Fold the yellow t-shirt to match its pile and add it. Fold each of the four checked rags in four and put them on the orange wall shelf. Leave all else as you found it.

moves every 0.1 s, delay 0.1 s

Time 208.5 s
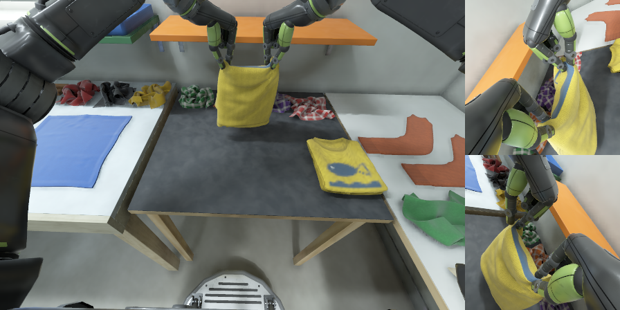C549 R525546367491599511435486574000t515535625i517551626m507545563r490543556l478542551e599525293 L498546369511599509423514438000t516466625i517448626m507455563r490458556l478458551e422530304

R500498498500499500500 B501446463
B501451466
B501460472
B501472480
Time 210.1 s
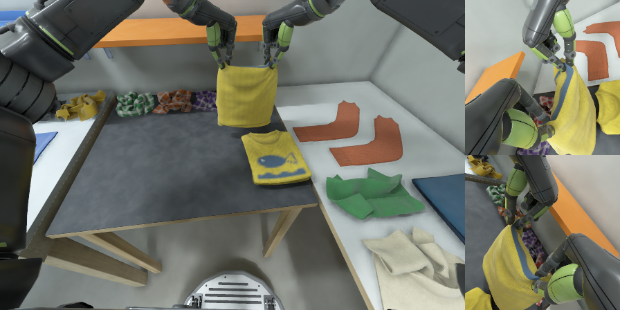C549 R524546367491599511434486574000t515535625i517551626m507545563r490543556l478542551e597525293 L497546369511599509423514438000t517466625i516448626m507455563r490458556l478458551e420530304

hold
hold
hold
hold
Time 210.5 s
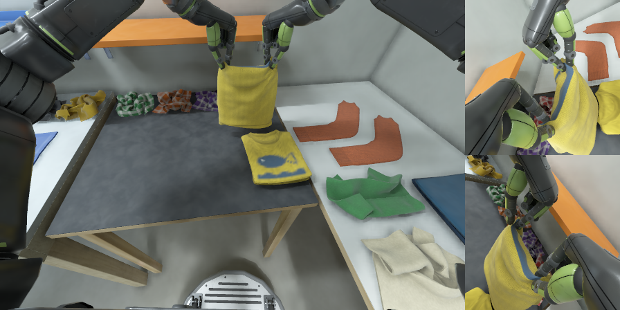C549 R524546367491599511434486574000t515535625i517551626m507545563r490543556l478542551e596525293 L497546369511599509423514438000t517466625i516448626m507455563r490458556l478458551e420530304

hold
hold
hold
hold
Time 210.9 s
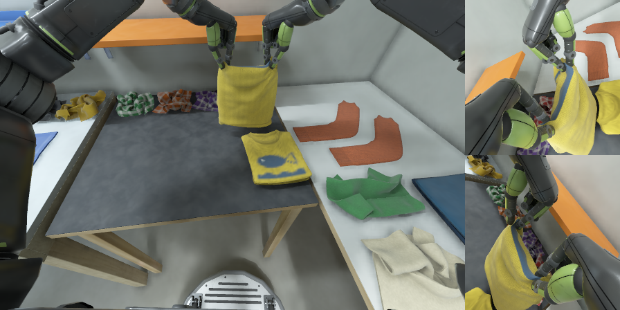C549 R524546367491599511434486574000t515535625i517551626m507545563r490543556l478542551e596525293 L497546369511599509423514438000t517466625i516448626m507455563r490458556l478458551e420530304

hold
hold
hold
hold
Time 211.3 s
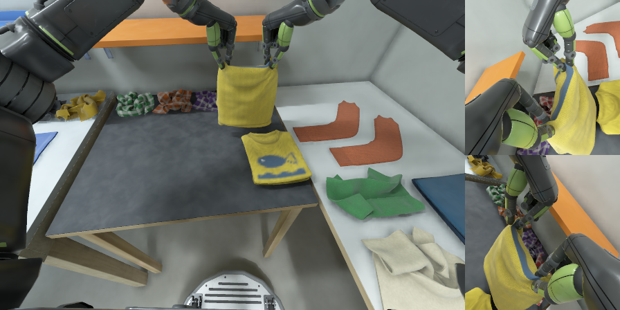C549 R524546367491599511434486574000t515535625i517551626m507545563r490543556l478542551e596525293 L497546369511599509423514438000t517466625i516448626m507455563r490458556l478458551e420530304

R504499501500499500500 L504499499500499500500
R509499503500498500500 L509499500500498500500
R515499505500496500500 L514499500500496500500
R518499506500495500500 L517498500500495500500
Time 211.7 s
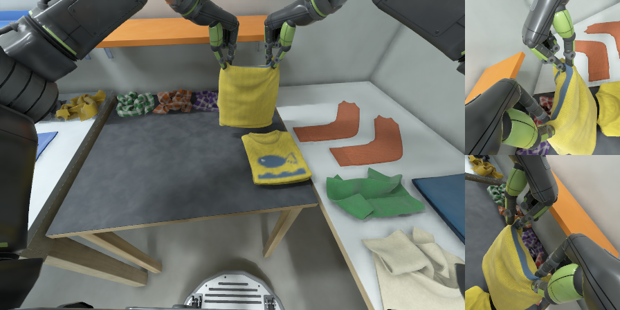C549 R527546368490599510432486572000t515535625i517551626m507545563r490543556l478542551e597526293 L500546369511599509424514437000t517466625i516448626m507455563r490458556l478458551e423529305

R518499506500495500500 L518498499501495500500
R516499504501494500500 L516499499501494500500
R514498503501494500500 L515499498500494500500
R513499502500495500500 L513498498500495500500
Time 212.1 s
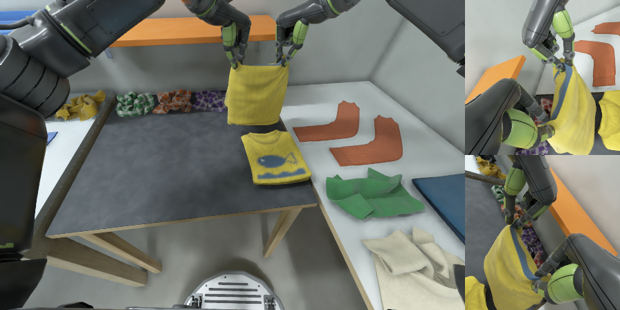C549 R535546371489599510426486566000t515535625i517551626m507545563r490543556l478542551e598529294 L508546369510599510430514430000t517466625i516448626m507455563r490458556l478458551e428527306

R512499501500495500500 L512499498501495500500
R510499501500495500500 L510499498501494500500
R508499499500496500500 L509499496501495500500
R507501497501497500500 L507500494501496499500
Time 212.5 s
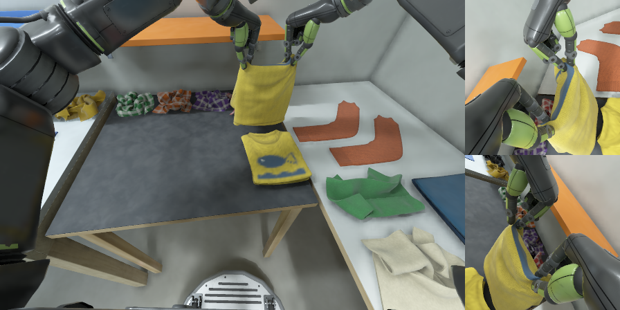C549 R539546372488599509422486561000t515535625i517551626m507545563r490543556l478542551e598530294 L512546369509599511435514425000t516466625i516448626m507455563r490458556l478458551e431525306

R507503494501498501500 L506503491501497499500
R506505491501499501500 L506505489501498499500e498498499
R505505489501499501500 L505506488501497499500
R505506487501499501500 L504506486501497499500
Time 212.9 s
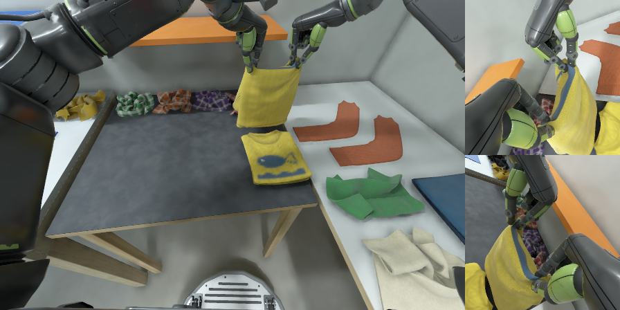C549 R542548370487599510420484558000t515535625i517551626m507545563r490543556l478542551e603533291 L515548366510599513439516422000t516466625i516448626m507455563r490458556l478458551e430525305

R503506486501500502500e515505489 L502506485502498499500
R502506486 L502506485502499499500
R502506484501500501500 L501507484501499499500
R502508483501500501500 L501508483501499499500
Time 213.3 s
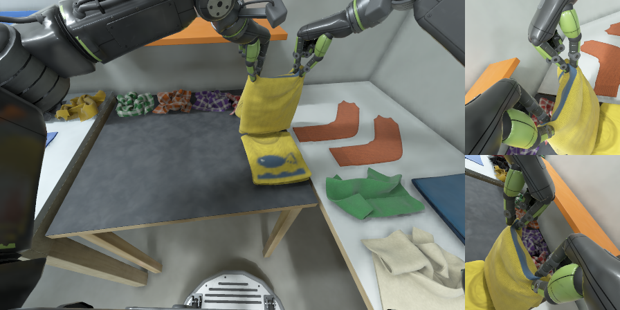C549 R544552363485598511421481558000t515535625i517551626m507545563r490543556l478542551e610536286 L517552359511598516442519421000t516465625i516448626m507455563r490458556l478458551e427525305

R502508482501501502500 L502508482501499499500
R502508482 L502508481501499499500
R502509482501500501500 L502509481501499499500
R501510481 L502511481501498499500
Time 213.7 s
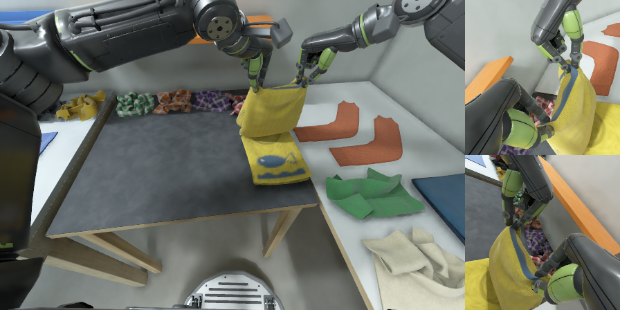C549 R545555357483598512422479558000t515535625i517551626m507545563r490543556l478542551e616539280 L518555353512598517443521420000t516465625i516448626m507455563r490458556l478458551e425526305

R502511480501500501500 L501512481e497500499
R502511480 L501512480501499499500e498500499
R502512480 L502511480501499499500e498502500
R502513481500500501500 L502512481501499500500e500503501
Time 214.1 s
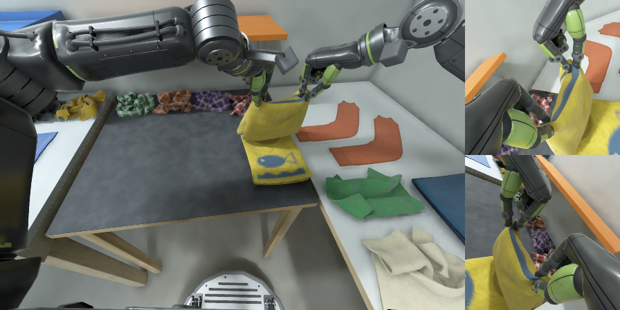C549 R547561348481597514422477558000t515535625i517551626m507545563r490543556l478542551e622542273 L520561344513597519446523419000t516465625i516448626m507455563r490458556l478458551e423526304

R502514482501500501500 L501514482501499500500e501503501
R502514483 L502515483
R501514483 L502515483
R501516484e508502485 L502515483
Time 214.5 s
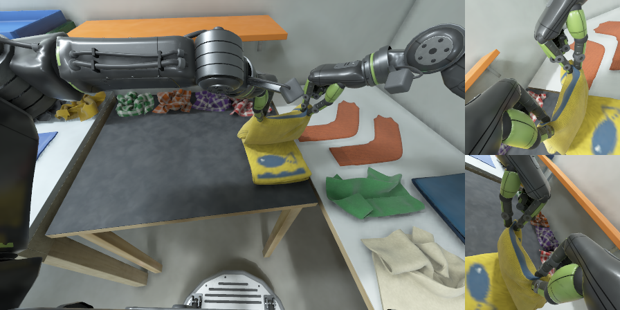C549 R548567341480597515422475558000t515535625i517551626m507545563r490543556l478542551e626545267 L521568337513597520446524419000t516465625i516448626m507455563r490458556l478458551e423528305

R501517484e508504485 L502516484501499499500
R502516484500501501500e508507484 L502517484
R502517485e507507485 L501518485
R501518486e506506487 L501518486
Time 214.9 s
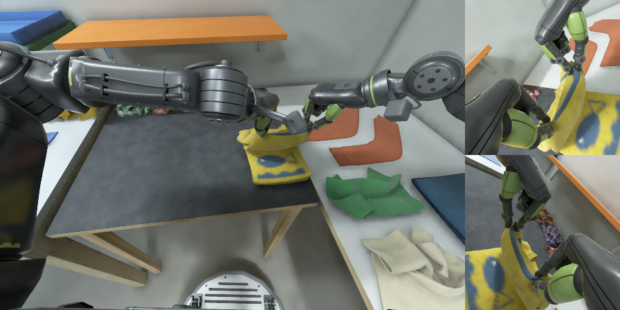C549 R549575335479597515423475558000t515535625i517551626m507545563r490543556l478542551e629547260 L522574331514597521447525419000t516465625i516448626m507455563r490458556l478458551e425531307

R500517487501500500500e505504487 L501518487500499500500
R501517489 L501517488
R501515490 L501516490
R500515491500501500500 L501515491
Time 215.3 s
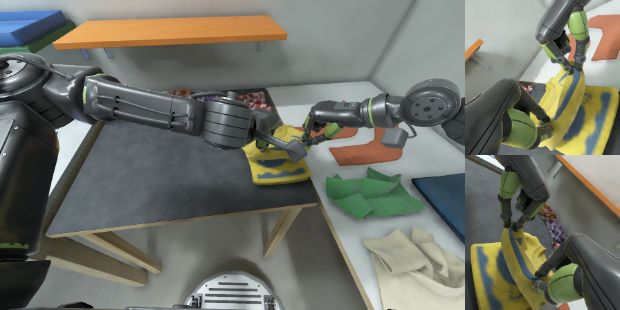C549 R550583330479597516423474558000t515535625i517551626m507545563r490543556l478542551e631549255 L523583326514597521448525418000t516465625i516448626m507455563r490458556l478458551e427535308

R500515492 L501514492
R500514492499501499500 L501514492500499500500
R500514492 L500514493
R500513493 L500514493
